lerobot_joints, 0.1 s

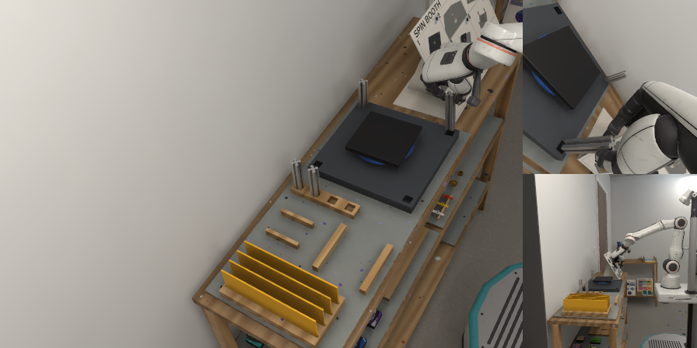R joints -4 -16 128 -47 47 5, 508 -65 161, -8 -41 -91, 100 -1 -8, 4, tips 23 48 176, 23 84 178, 10 64 89, -14 61 80, -31 59 72. Torso joints 455. Base. Camera 158 1031 1159, 47 -48 -74, -81 -57 -15
{"j1.pos": -3.9, "j2.pos": -15.8, "j3.pos": 127.8, "j4.pos": -47.3, "j5.pos": 46.7, "j6.pos": 5.1, "grip.pos": 3, "thumb_x.pos": 22.8, "thumb_y.pos": 48.3, "thumb_z.pos": 176.2, "index_x.pos": 23.0, "index_y.pos": 83.8, "index_z.pos": 178.1, "middle_x.pos": 9.6, "middle_y.pos": 64.2, "middle_z.pos": 89.3, "ring_x.pos": -14.2, "ring_y.pos": 60.7, "ring_z.pos": 79.7, "little_x.pos": -30.9, "little_y.pos": 58.9, "little_z.pos": 72.5, "t1.pos": 455.0, "forward.pos": 0.0, "left.pos": 0.0, "turn_left.pos": 0.0}

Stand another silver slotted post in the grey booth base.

{"j1.pos": -3.8, "j2.pos": -15.7, "j3.pos": 128.2, "j4.pos": -47.5, "j5.pos": 46.1, "j6.pos": 5.7, "grip.pos": 0, "thumb_x.pos": 24.8, "thumb_y.pos": 65.2, "thumb_z.pos": 171.2, "index_x.pos": 25.4, "index_y.pos": 67.3, "index_z.pos": 172.7, "middle_x.pos": 9.5, "middle_y.pos": 63.7, "middle_z.pos": 89.5, "ring_x.pos": -14.8, "ring_y.pos": 60.5, "ring_z.pos": 79.6, "little_x.pos": -30.1, "little_y.pos": 58.7, "little_z.pos": 73.2, "t1.pos": 454.9, "forward.pos": 0.0, "left.pos": -0.1, "turn_left.pos": 0.0}
